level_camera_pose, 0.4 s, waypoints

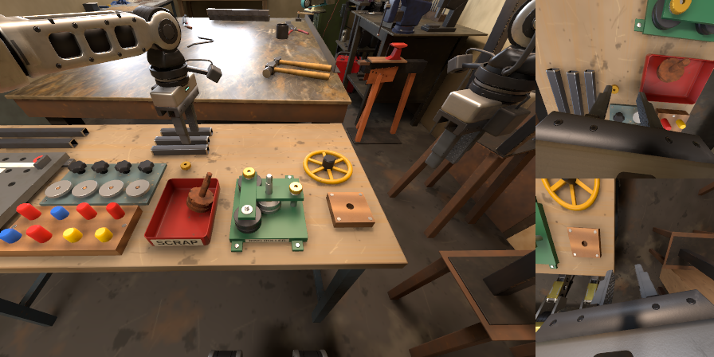R 324 252 298, 0 100 0, 96 0 29, 36. L -189 290 438, 1 100 0, -12 0 -99, 44. Base. Head 0 46. Camera 1233, 0 72 70, 100 0 0
R581563325500600500596500529036 L453573360501600500488500401044 B500500500 E500500

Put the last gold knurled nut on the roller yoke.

L440583366501600500570499428044 E500499
